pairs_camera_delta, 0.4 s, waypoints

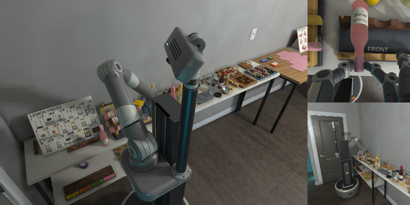R -46 111 1511, -10 59 80, 87 -35 36, 16, tips 0 -20 175, 30 101 174, 0 19 177, -30 94 177. Base. Camera 1906, -1 -79 -62

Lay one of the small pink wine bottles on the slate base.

position x=+2 y=+19 z=+9 rotation rx=-0.3 ry=+0.1 rz=-0.2 grip=-15 thumb thumb_x=+0 thumb_y=+23 thumb_z=-10 index index_x=+0 index_y=+0 index_z=+0 middle middle_x=+0 middle_y=-37 middle_z=-19 ring ring_x=+0 ring_y=+1 ring_z=+0 | base forward=+0 left=+0 turn_left=+0.0
